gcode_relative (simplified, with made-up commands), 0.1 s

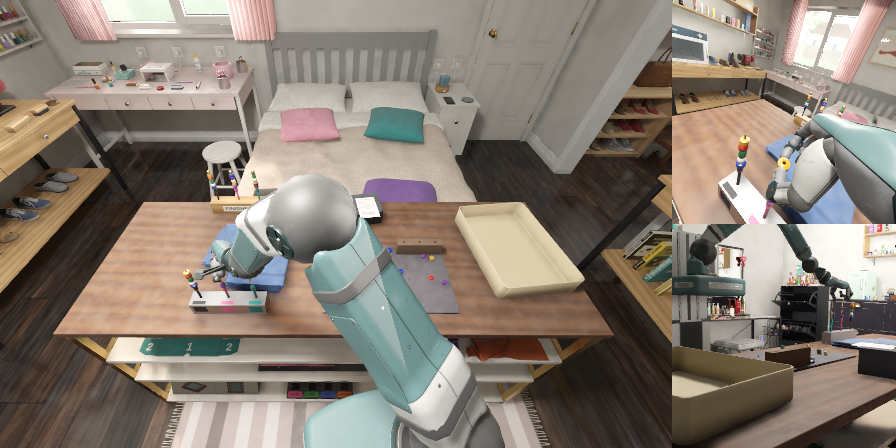R 513 429 1013, 2 48 -88, 98 18 12, 6, tips 17 28 106, 19 55 108, 6 45 64. Base. Head -8 47. Camera -7 162 1680, 69 -10 -71, -14 -99 0

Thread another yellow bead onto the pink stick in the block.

G91 G1 X0.2 Y0.5 Z-3.3 A0.0 B0.0 C0.0 S4.2
